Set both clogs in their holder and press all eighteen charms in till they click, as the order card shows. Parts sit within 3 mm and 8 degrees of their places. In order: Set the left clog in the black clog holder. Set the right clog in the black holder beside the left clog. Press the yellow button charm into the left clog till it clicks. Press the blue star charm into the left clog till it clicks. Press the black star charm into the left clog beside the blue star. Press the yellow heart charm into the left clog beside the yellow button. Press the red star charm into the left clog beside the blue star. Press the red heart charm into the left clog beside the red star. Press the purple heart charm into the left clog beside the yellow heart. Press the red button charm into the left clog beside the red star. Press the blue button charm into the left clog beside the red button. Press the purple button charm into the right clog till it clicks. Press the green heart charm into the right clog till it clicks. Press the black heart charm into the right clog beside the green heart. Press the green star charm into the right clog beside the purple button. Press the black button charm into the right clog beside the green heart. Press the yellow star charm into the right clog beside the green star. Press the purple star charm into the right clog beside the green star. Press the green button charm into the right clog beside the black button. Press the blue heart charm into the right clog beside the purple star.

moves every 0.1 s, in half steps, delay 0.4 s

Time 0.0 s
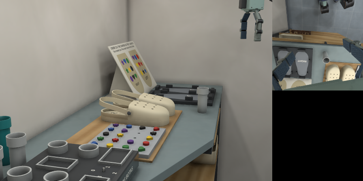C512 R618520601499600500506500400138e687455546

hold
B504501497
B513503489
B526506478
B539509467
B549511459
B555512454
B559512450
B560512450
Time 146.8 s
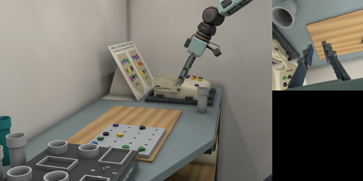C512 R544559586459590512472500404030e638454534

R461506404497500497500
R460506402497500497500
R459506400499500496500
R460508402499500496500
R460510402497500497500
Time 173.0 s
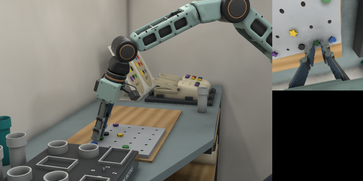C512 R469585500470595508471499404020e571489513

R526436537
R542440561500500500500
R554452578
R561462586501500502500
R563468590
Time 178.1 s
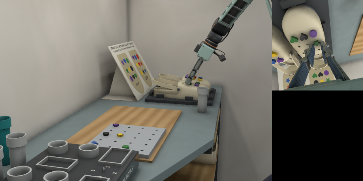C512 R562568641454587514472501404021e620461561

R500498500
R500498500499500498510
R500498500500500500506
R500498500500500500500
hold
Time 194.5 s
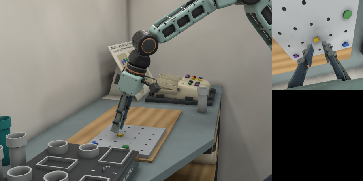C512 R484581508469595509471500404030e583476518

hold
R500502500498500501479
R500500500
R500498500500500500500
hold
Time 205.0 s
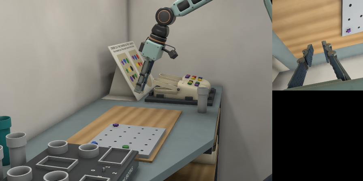C512 R501562562467594510471500404030e604462535

R448544434
R461550450
R475550467499500503500
R488540485
R497526497
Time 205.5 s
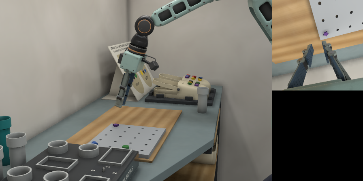C512 R484571540470595509471500404030e588471528

R501512502
hold
hold
R500514500
R500528500
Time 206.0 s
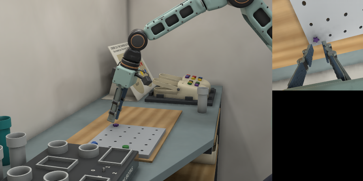C512 R479581534469595508471499404030e581477524

R500522500
R498508501
hold
R500500500
R500498500500500500479
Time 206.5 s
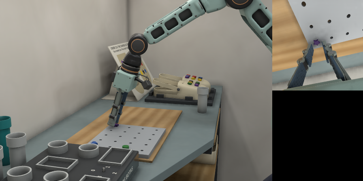C512 R479585534469595508471499404030e579478524

hold
R500500500
hold
R500498500
R500484500
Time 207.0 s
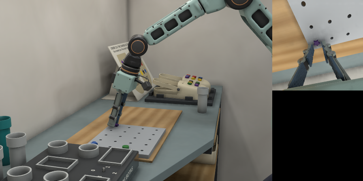C512 R479585534469595508471499404022e579479524

R501466502
R509446512
R521436529
R537438550
R550444567500500500500
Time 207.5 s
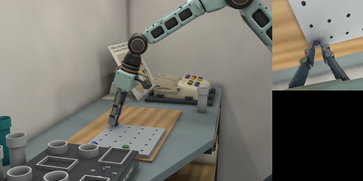C512 R479583534469595508471499404020e580478524

R555456576501500502500
R559464581
R559472581501500502500
R560476583503500501500
R561478584503500503500
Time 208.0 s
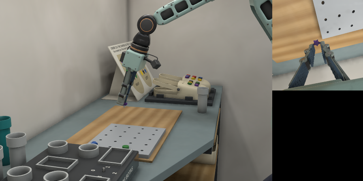C512 R488567546468594508472499404020e590469529

R561480584501500504500
R562482584501500504500
R561484584501500504500
R561486584501500504500
R561490586501500504500
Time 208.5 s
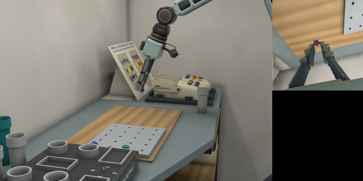C512 R505559569465593510472499404020e605461537

R561492586503500503500
R561492586503500503500
R561494584501500504500
R561496584501500504500
R561498586501500504500
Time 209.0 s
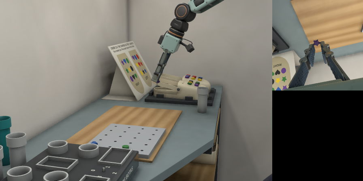C512 R522556593461591511472499404020e617458542

R561498586503500503500
R562502588
R559506587501500502500
R555510582
R551516575501500502500
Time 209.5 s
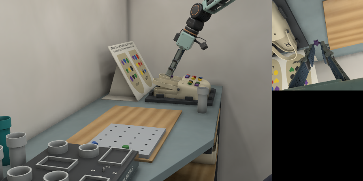C512 R538554617457589512473500404020e622457546

R536524559
R523532540
R508528521502502499500
R500522506
R497512499
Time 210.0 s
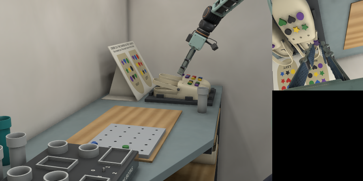C512 R554557639455589512473500404020e620460556

hold
hold
hold
R500504500
R497510499
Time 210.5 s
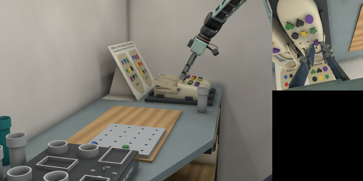C512 R555563643455589513472500404020e618462561

R496512499
R498510501
R498512501
R498512501
R498508501
hold
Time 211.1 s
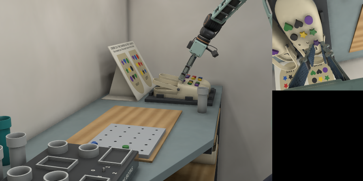C512 R555565643456589513472500404020e617462562

hold
R498516501
R496530499e486508509
R497532499e486508509
Re488508509
hold
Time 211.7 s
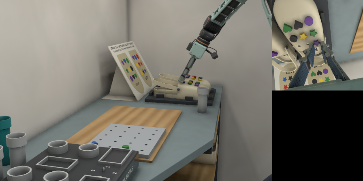C512 R554567643455589513472500404020e617463563

hold
R500514500
R500502500
R502500499
R502498499500500500510
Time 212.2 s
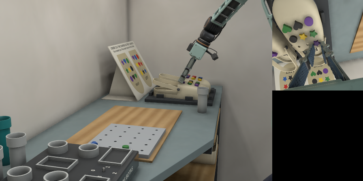C512 R554567643454588514472501404020e616463563

R500498500500500500506
hold
hold
R502498499
R503484497
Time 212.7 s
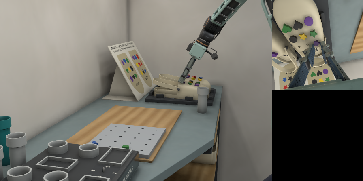C512 R554567643455588513472501404021e616463563

R503470490500500500503
R492464467
R480470439
R470476417
R464484407499500498500
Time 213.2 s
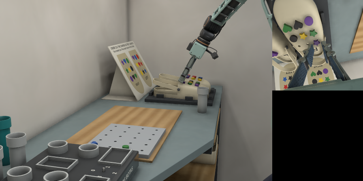C512 R555566643455588513472500404026e616463562

R463488403
R462492401497500499500
R463494403497500497500
R460496402
R457498401499500496500
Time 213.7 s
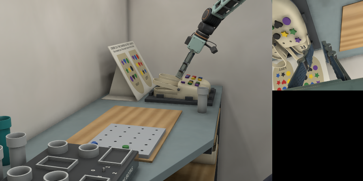C512 R549558626456589514472501404029e623458550

R460500402
R461500404499500496500
R460500402
R459502400497500497500
R459504400497500497500
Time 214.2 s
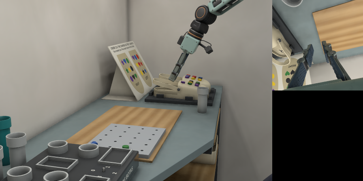C512 R538557598458590513472500404029e629455540

R460504402497500497500
R461504404499500496500
R461506404499500496500
R459508404497500497500
R458510402497500497500
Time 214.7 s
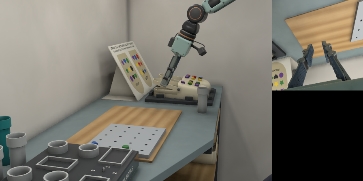C512 R527557571461591512471500404029e629455536

R458510402499500496500
R459510400499498496500
R460512402
R461514404497500499500
R458516402497500499500
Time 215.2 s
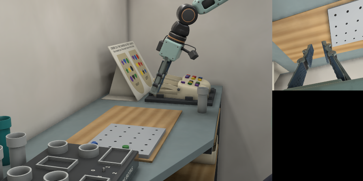C512 R516559544465593511471500404029e621456533

R458520402497500499500
R459522404497500499500
R461524404499500498500
R461528406
R464536413498500501500
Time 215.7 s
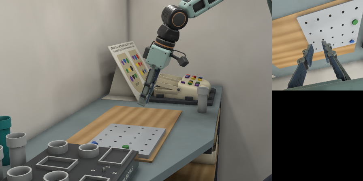C512 R505562517468594510471500404029e606461527

R467542422
R476544445
R484546463
R492538484
R497526497
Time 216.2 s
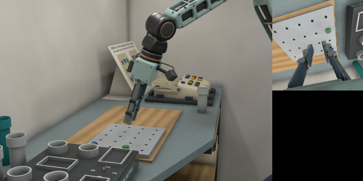C512 R494570490470595509471500404029e591471516

R500512500
hold
hold
hold
R503514501
